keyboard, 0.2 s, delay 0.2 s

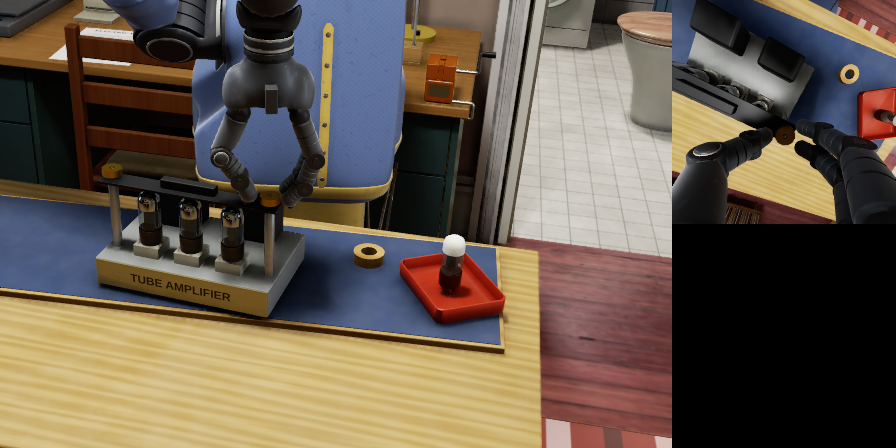R -61 532 1042, 1 100 1, 99 -1 14, 29, tips 0 -26 176, 15 25 178, -15 25 179. Camera 725, 2 49 87, 100 -5 0

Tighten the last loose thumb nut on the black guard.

> d1 f1 s2 q21 x1
